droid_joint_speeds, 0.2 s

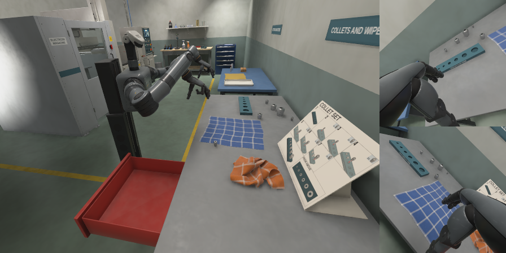R joints 46 83 -16 128 -103 90 -127, 450 -181 1077, 0 0 -100, 100 0 0, 96, tips 17 -13 122, 29 106 123, 6 107 125, -13 40 67. L joints 44 69 -17 125 64 -95 51, 556 245 1099, 0 0 -100, -100 0 0, 96, tips 17 13 122, 29 -106 123, 6 -107 125, -13 -41 67. Torso joints 605. Base. Camera 365 -1201 1430, 2 88 -48, 100 -5 -5

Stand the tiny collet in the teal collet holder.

[-0.01, 0.01, 0.01, 0.00, 0.01, -0.01, 0.00, 0.00, 0.000, 0.000, 0.000, 0.000, 0.000, 0.000, 0.000, 0.000, 0.000, 0.000, 0.000, 0.000, 0.00, 0.00, 0.00, 0.01, 0.00, 0.00, 0.01, 0.00, 0.000, 0.000, 0.000, 0.000, 0.000, 0.000, 0.000, 0.000, 0.000, 0.000, 0.000, 0.000, 0.000, 0.260, -0.014, -0.61]
